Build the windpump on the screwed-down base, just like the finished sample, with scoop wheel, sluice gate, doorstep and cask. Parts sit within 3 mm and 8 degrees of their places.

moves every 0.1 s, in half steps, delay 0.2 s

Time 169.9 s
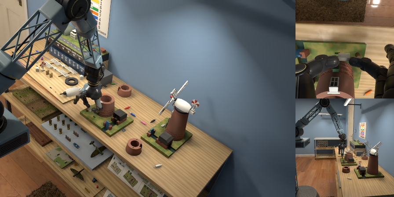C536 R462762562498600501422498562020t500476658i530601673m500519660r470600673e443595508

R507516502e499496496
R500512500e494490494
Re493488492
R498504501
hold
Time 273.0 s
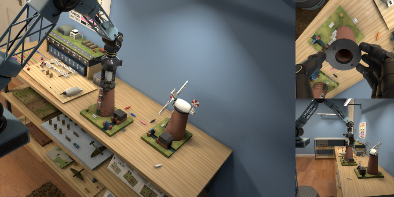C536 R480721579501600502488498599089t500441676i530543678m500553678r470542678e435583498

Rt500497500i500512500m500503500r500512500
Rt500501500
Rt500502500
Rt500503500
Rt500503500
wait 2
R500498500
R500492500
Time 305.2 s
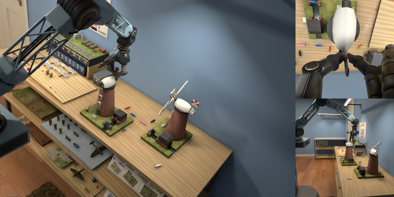C536 R489712590490599509422487561000t500487674i530603673m500510677r470599675e454593489

Rt500501500i500501500m500499500
Rt500499500m500501500
hold
Rt500499499m500500499
Rm500500499r500502499
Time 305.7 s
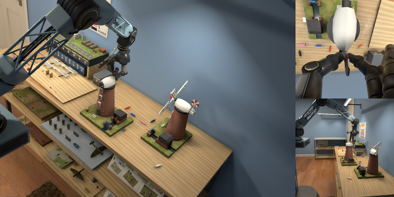C536 R489712590490599509422487561003t500486675i530603674m500512678r470599675e454593489

Rt500495500i500503498m500505500r500505497
Rt500492501i500512492m500508500r500514491
Rt500492501i500516488r500515491
Rt500496501i500515489m500504500r500515490
Rt500499500i500510492r500513490
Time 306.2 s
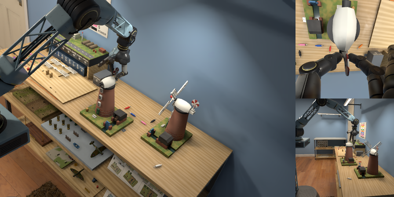C536 R489712590490599509422487561014t500480675i530610669m500517678r470607670e454593489

Ri500509492
R499498498t500501500i500505496r500505495
R500494500i500503497r500504496
R500484500r500504496
R500474500
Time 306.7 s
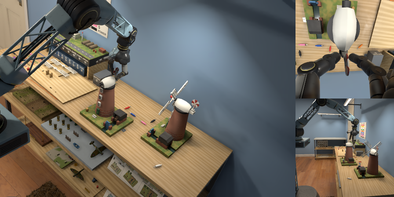C536 R489712590490599509422487561018t500478676i530623658m500520678r470621660e454593489

R500458500
R500442500
R500426500
R500416500
R499416498
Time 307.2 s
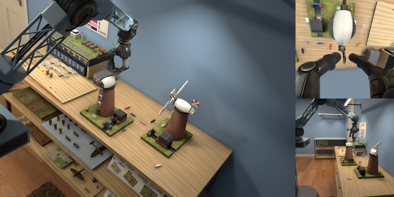C536 R489701590490599509422487561018t500479676i530624657m500520678r470621660e451590487

R499426498
R500442500
R500460500
R503478501
R502492499
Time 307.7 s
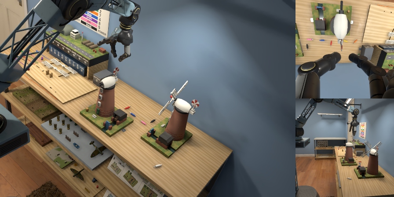C536 R489682590490599509422487561018t500479676i530624657m500520678r470621660e446584484

hold
hold
B500500499
B500500494
B500500487
B500500479
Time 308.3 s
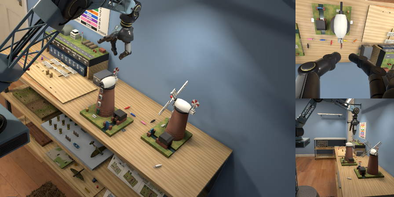C536 R489679589490599509422487561018t500479676i530624657m500520678r470621660e445583484

B500500471
R501502497 B500500464
B500500458
B500500452
R502502499 B500500446
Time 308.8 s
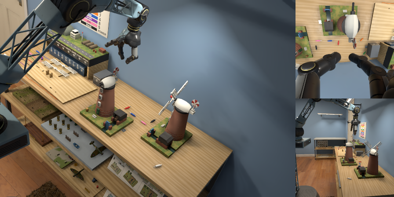C536 R501679579491599510427487567018t500479676i530624657m500520678r470621660e449583477

B500500440
B500500435
R501502497 B500500430
B500500426
B500500423
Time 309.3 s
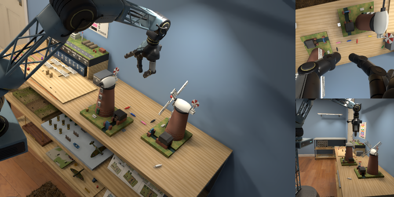C536 R528679550493599511442487580018t500479676i530624657m500520678r470621660e456583460

B500500420
B500500418
B500500416
R499502498 B500500415
B500500415
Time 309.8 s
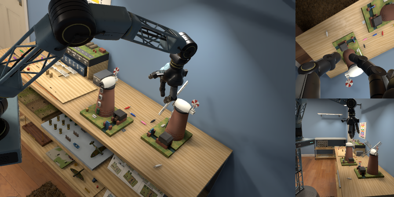C536 R554679501496599513466487593018t500479676i530624657m500520678r470621660e460583435

B500500416
B500500417
B500500418
B500500421
B500500424
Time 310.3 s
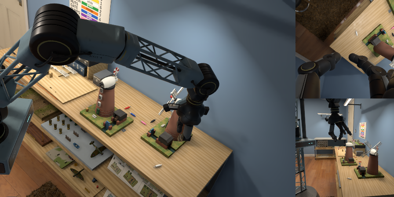C536 R565679443500599514495486599018t500479676i530624657m500520678r470621660e456583407

B500500428
R501502502 B500500432
B500500437
B500500442
B500500447
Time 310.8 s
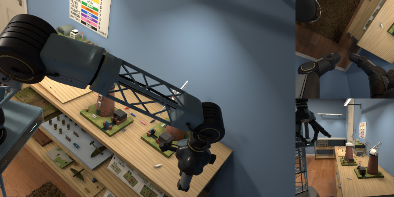C536 R561679390504599513521486597018t500479676i530624657m500520678r470621660e446583384

R499502503 B500500453
B500500460
B500500467
R501502502 B500500474
B500500482
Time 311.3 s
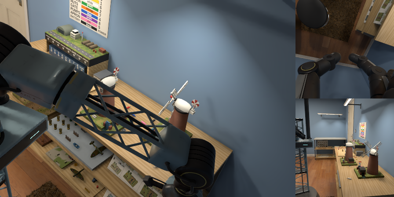C536 R550679356506599512538486591018t500479676i530624657m500520678r470621660e436583371

R501502502 B500500489
R501502504
B496500499
B490499501
B482499501
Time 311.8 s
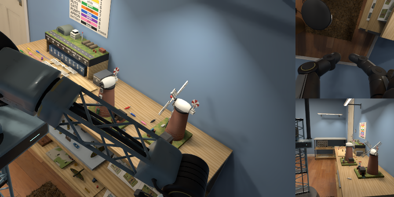C536 R545679346507599512544486589018t500479676i530624657m500520678r470621660e433583367

B476499500
B470500498
B464500498
B458500499
B452500500
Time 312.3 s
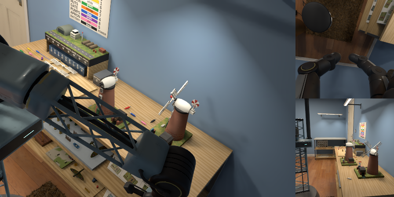C536 R537680351506599512543487589018t500479676i530624657m500520678r470621660e424583372

B446500500
B441500500
B437500500
B434500500
B430500500
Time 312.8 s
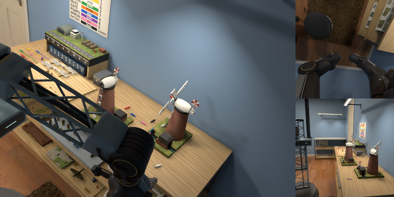C536 R514679361507599512543487589018t500479676i530624657m500520678r470621660e401583382

B427500500
B426500500
B425500500
B423500500
B422500499
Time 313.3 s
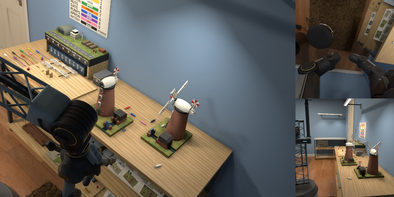C536 R482682376506599512544487589018t500479676i530624657m500520678r470621660e377590394

B422500500
B422500500
B424499501
B426499501
B429500499
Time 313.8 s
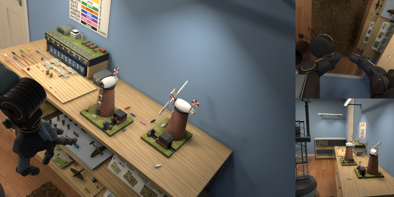C536 R445680394506599512544487589018t500479676i530624657m500520678r470621660e341591411

B431500498
B435500499
R496494489501500497500 B439500500
Rr500505496 B445500499
B449500500
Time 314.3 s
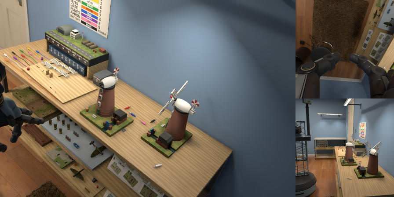C536 R415681411506599511543487589018t500479676i530624657m500520678r470621660e307589427

R456456543 B453500501
Rr500501499 B458500501
B464500500
B473500500
B481500500
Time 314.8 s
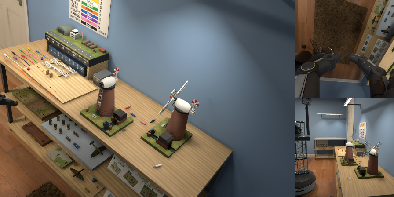C536 R386676422509599510543487589018t500479676i530624657m500520678r470625656e275581443

B486500500
hold
B498500503
B500500511
B500500522
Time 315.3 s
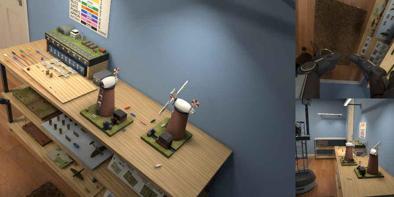C536 R381679424508599512544486589018t500479676i530624657m500520678r470625657e268582446

B500500533
R503502503 B500500543
B500500552
R499498504 B501500560
B501500566
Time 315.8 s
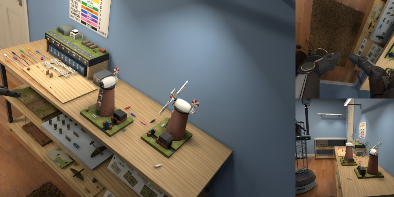C536 R388680439506599513536486592018t500479676i530624657m500520678r470625657e273582451

B500500572
B500500576
R499498503 B500500579
B500500580
B500500580
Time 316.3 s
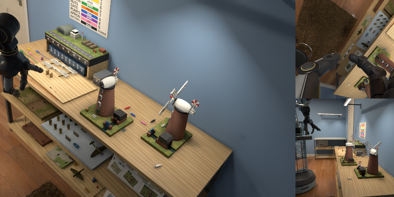C536 R400680485503599514513486598018t500479676i530624657m500520678r470625657e285582470

B500500578
B500500575
B500500570
B500500564
B500500556
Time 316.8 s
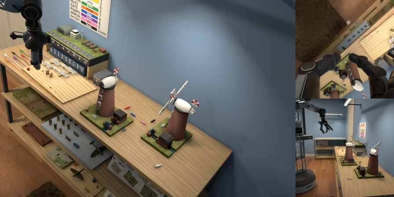C536 R399680541499599514485486598018t500479676i530624657m500520678r470625657e294582494

R501500497 B500500547
R501500496 B500500538
B500500528
B500500517
R502498495
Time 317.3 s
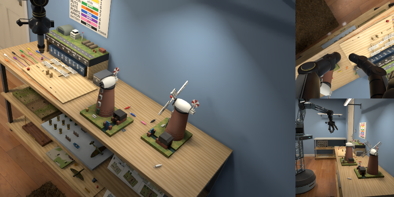C536 R390680577497599513467487593018t500479676i530624657m500520678r470625657e295582511

R502500495
hold
hold
hold
hold
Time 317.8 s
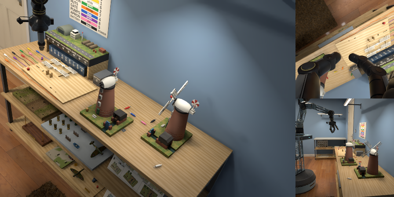C536 R388680582496599513464486592018t500479676i530624657m500520678r470625657e295582514

R499504504500506500500t500497500m500503500
R500510513499512503500t500493500m500506500
R500518525499522503500t500490500m500509500
R500528536499530503500t500490500m500509500
R498536549499542504500
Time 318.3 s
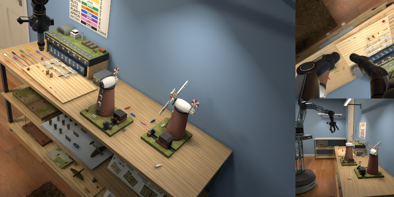C536 R388681583496599513470486594025t500475676i530624657m500523678r470625657e295583515

R499542558498552507500
R501548563498558507500
R500550566500558506500
R498552566500560506500
R500552566500560506500
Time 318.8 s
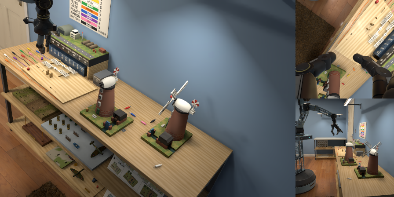C536 R388692597497599513513487598041t500467676i530624657m500531678r470625657e299586525

R500552568502560506500
R500550568504560505500
R498550566504560505500
R500552566504560505500
R500552566506560504500
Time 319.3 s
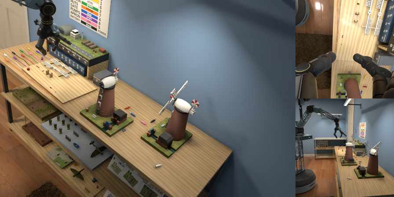C536 R388705614498599516562489577041t500467676i530624657m500531678r470625657e303592539

R500550566508560504500
R499550564508560504500
R500550566507560502500
R498552566507562502500
R498550566507562502500
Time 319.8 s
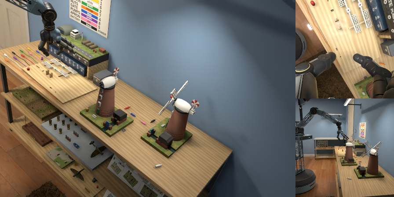C536 R388718631503598520594491534041t500467676i530624657m500531678r470625657e304598553

R500550566508560499500
R500552568508560499500
R498552566508560497500
R496552567508560497500
R499550568507560495500
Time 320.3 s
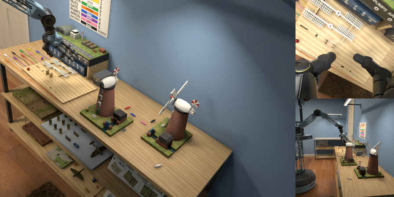C536 R388731649512597522598492479041t500467676i530624657m500531678r470625657e302605570

R499550568507560495500
R499552568507560495500
R499552568506562494500
R499552568506562492500
R499552568506560492500
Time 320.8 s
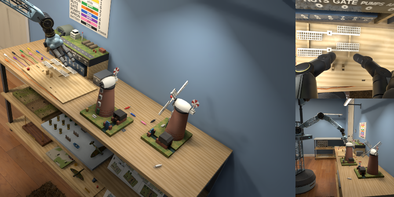C536 R388745666525595518573494432041t500467676i530624657m500531678r470625657e293616592

R497550565504554492500
R499546558502550493500
R499540547502540493500
R499534534502530495500
R500526519502518495500
